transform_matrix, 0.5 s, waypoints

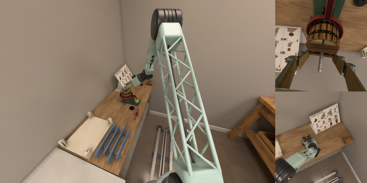R 964 10 1017, 50 60 -62, -77 63 -1, 94. Base. Head -20 36. Camera 62 180 1601, 76 -28 -58, -34 -94 0
matrix: -0.391 -0.773 0.499 0.964 -0.487 0.634 0.600 0.010 -0.781 -0.009 -0.625 1.017; gripper: 0.094
base: 0.000 0.000 0.000
head: -0.351 0.621

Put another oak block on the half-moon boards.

matrix: -0.391 -0.773 0.499 0.958 -0.488 0.634 0.600 0.004 -0.780 -0.009 -0.625 1.023; gripper: 0.108
